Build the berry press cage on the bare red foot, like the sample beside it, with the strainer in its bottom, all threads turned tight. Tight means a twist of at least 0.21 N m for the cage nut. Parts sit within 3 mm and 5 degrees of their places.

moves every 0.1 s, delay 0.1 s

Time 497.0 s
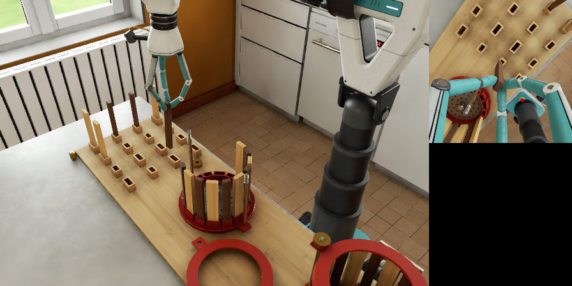C538 R474627451496600498562504578003t500488699i503505698m496505697e482549541

R566500465502488497500
R566504466502490497500e496491454
R563508467501491498500
R552513473
R540516480
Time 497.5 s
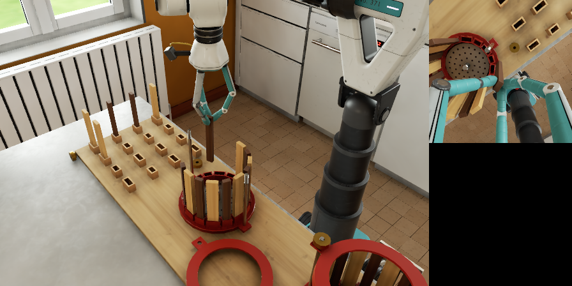C538 R500628437499600501548500588003t500488699i503505698m496505697e480545521

R524513489
R512508495
hold
hold
hold
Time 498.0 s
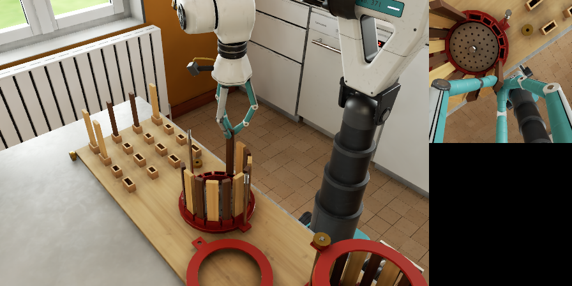C538 R510633431500600501546499589003t500488699i503505698m496505697e479545512

hold
R502500500
R503501499500499500500
R503503499
R503503499
R503503499
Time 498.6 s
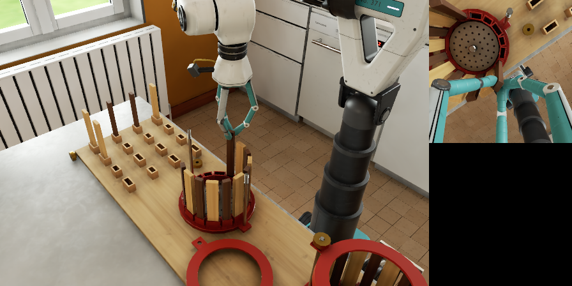C538 R511634431500600501545499589003t500488699i503505698m496505697e479545512

R502503500
R502503500
R502505500
R502506500
R502506500
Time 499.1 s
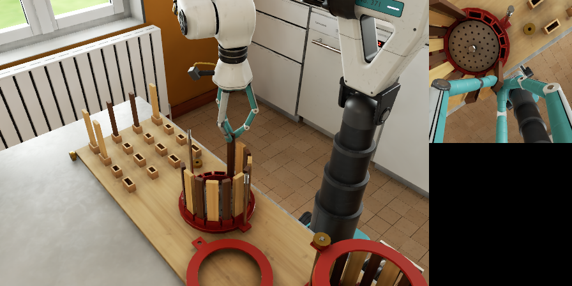C538 R511636431500600501545499589003t500488699i503505698m496505697e479546511

R502506500
R501506500
R501506500
R501506500
R502504499
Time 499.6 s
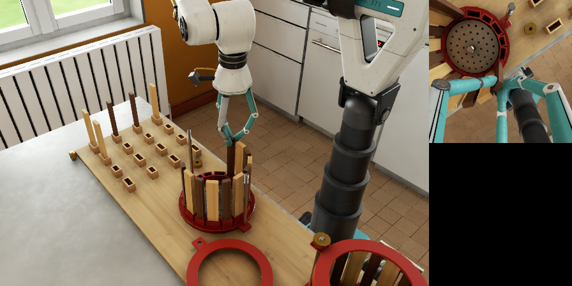C538 R511639431500600501545499589003t500488699i503505698m496505697e479548511

hold
hold
R502500500
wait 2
Rt500518494i483488491m517489492
R501499500t500502500i498499500m502499500
Rt500499500i501500500m499500500
